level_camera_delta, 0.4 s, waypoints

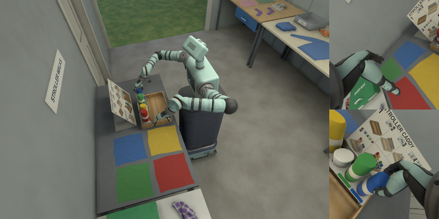R -312 1178 1212, 0 100 0, -91 0 -41, 42, tips 13 10 104, 17 65 105, 3 65 105. L -78 959 686, 0 100 0, 97 0 23, 81, tips 13 10 103, 18 -89 104, 3 -90 105. Base. Camera 1356, -5 77 64, 100 7 0

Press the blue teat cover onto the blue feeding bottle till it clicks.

R500503500500500500485t503536489i500477494m501486496 L500500500500500500500
